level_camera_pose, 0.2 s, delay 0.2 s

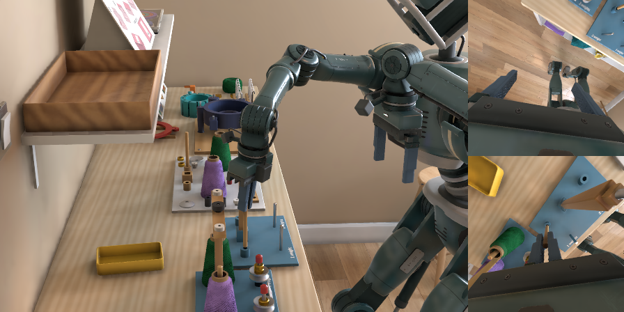R 23 686 1456, -12 99 8, 58 0 81, 9. L 313 529 1299, 0 100 0, -27 0 96, 110. Base. Camera 830, 0 36 93, 100 0 0
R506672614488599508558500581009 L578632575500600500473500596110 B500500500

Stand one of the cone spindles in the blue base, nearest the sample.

R506674614488599508558500581000
